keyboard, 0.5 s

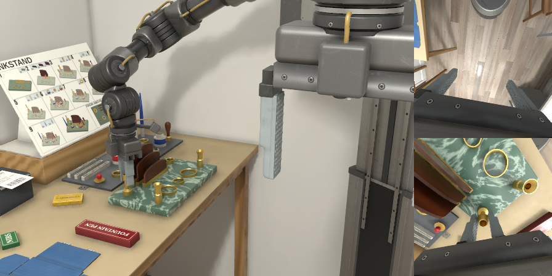R -220 529 1150, 0 100 0, 55 0 -84, 25. L 109 164 359, 0 100 0, 89 0 -45, 110. Base. Camera 1398, 0 34 94, 100 1 0

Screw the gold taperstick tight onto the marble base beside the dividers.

R> w1 e41 x10
